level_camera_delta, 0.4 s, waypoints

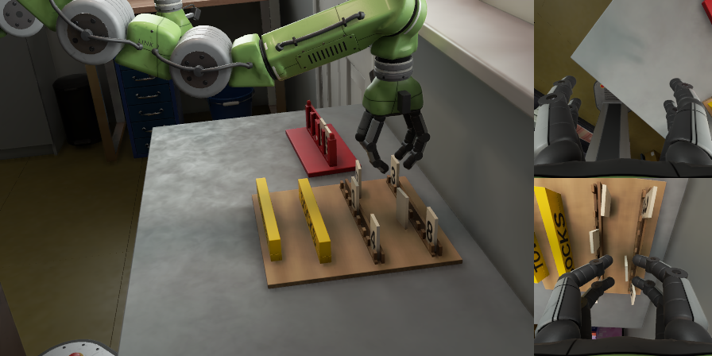R 179 465 919, 0 100 0, 98 -1 22, 27, tips 19 -21 147, 18 21 147, -18 21 147, -18 -21 147. L -236 416 1324, 0 100 0, 78 0 -62, 126, tips 18 74 147, 18 -74 147, -18 -74 147, -18 74 147. Base. Camera 1389, -4 47 88, 100 8 0

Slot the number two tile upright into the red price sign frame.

R512524471500499500499t500500500m500500500r500500500 L500500500 B500500500
